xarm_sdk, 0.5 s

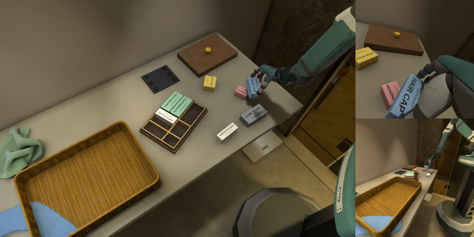R 481 -277 903, 29 15 -94, 50 -87 1, 58, tips 15 -3 124, 15 96 125, 6 44 67. Base. Camera 433 478 1704, 26 -48 -84, -88 -48 0
arm.set_servo_cartesian([480.7, -276.8, 902.6, 179.2, -19.3, 30.2])
arm.set_gripper_position(516)
arm.move_thumb(15.1, -3.2, 124.3)
arm.move_index(14.9, 96.3, 125.3)
arm.move_middle(6.4, 43.7, 66.7)
base.move(0.0, 0.0, 0.0)

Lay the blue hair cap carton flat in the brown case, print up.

arm.set_servo_cartesian([575.9, -155.4, 909.7, 179.2, -15.7, 51.3])
arm.set_gripper_position(384)
arm.move_thumb(15.4, 2.6, 125.1)
arm.move_index(15.0, 90.6, 126.2)
arm.move_middle(6.4, 43.8, 67.4)
